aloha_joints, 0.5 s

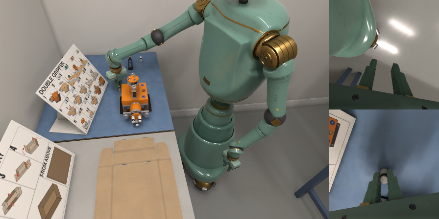R joints 51 27 -43 59 79 -105 -55, 555 -309 829, 0 0 -100, -97 -24 0, 13. L joints -12 19 -35 51 18 -30 36, 74 282 483, 0 0 -100, 2 100 0, 30. Torso joints 377. Base. Camera 729 688 1638, -31 -63 -71, -91 41 3
[-0.216, 0.327, -0.608, 0.882, 0.315, -0.524, 0.630, 0.27, 0.894, 0.476, -0.743, 1.022, 1.384, -1.833, -0.953, 0.12, 0.377, 0.000, 0.000, 0.000]

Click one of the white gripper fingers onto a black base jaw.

[-0.216, 0.327, -0.608, 0.881, 0.317, -0.524, 0.629, 0.27, 0.948, 0.507, -0.732, 1.158, 1.522, -2.040, -0.777, 0.00, 0.377, 0.000, 0.000, 0.000]
